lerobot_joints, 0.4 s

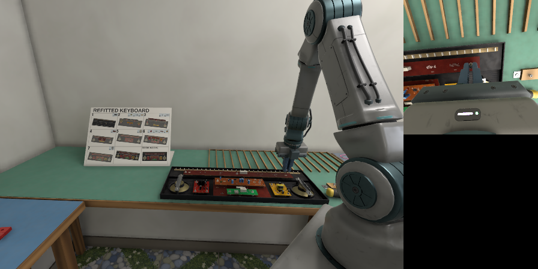R joints 28 27 -19 127 23 18 -22, 367 -308 54, 11 -14 -98, -70 -72 3, 8. Torso joints 494. Base. Camera 45 465 445, 71 -63 -30, -66 -75 1
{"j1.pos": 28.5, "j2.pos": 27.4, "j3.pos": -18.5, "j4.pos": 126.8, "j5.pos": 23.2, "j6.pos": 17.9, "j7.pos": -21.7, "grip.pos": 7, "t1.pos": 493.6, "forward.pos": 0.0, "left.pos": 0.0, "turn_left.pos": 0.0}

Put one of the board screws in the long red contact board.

{"j1.pos": 44.8, "j2.pos": 25.1, "j3.pos": -0.1, "j4.pos": 134.8, "j5.pos": 29.7, "j6.pos": -1.4, "j7.pos": -30.3, "grip.pos": 0, "t1.pos": 493.6, "forward.pos": 0.1, "left.pos": 0.0, "turn_left.pos": 0.0}
